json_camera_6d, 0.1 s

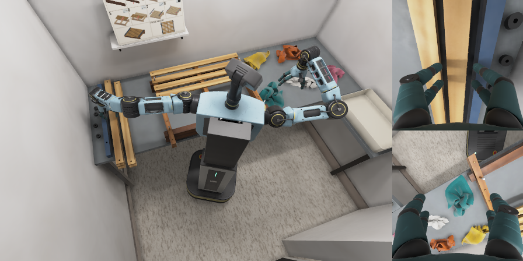R 568 -282 1216, -2 47 88, -98 -16 7, 112, tips 19 -66 131, 19 66 131, -19 66 131, -19 -66 131. L -577 -107 1373, -1 47 88, -95 27 -15, 54, tips 18 35 131, 19 -35 131, -19 -36 132, -19 35 131. Base. Camera 1245, 2 -47 -88
{"right": {"position": [0.568, -0.282, 1.216], "rotation": [-0.175, 0.868, -0.464, -0.984, -0.163, 0.066], "gripper": 0.112, "thumb": [0.019, -0.066, 0.131], "index": [0.019, 0.066, 0.131], "middle": [-0.019, 0.066, 0.131], "ring": [-0.019, -0.066, 0.131]}, "left": {"position": [-0.577, -0.107, 1.373], "rotation": [0.312, 0.840, -0.444, -0.950, 0.271, -0.155], "gripper": 0.054, "thumb": [0.018, 0.035, 0.131], "index": [0.019, -0.035, 0.131], "middle": [-0.019, -0.036, 0.132], "ring": [-0.019, 0.035, 0.131]}, "base": [0.000, 0.000, 0.000]}

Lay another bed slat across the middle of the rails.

{"right": {"position": [0.568, -0.282, 1.216], "rotation": [-0.175, 0.868, -0.464, -0.984, -0.163, 0.066], "gripper": 0.112, "thumb": [0.019, -0.066, 0.131], "index": [0.019, 0.066, 0.131], "middle": [-0.019, 0.066, 0.131], "ring": [-0.019, -0.066, 0.131]}, "left": {"position": [-0.577, -0.107, 1.377], "rotation": [0.311, 0.840, -0.444, -0.950, 0.269, -0.158], "gripper": 0.055, "thumb": [0.018, 0.035, 0.131], "index": [0.019, -0.035, 0.132], "middle": [-0.019, -0.036, 0.132], "ring": [-0.019, 0.035, 0.131]}, "base": [0.000, 0.000, 0.000]}
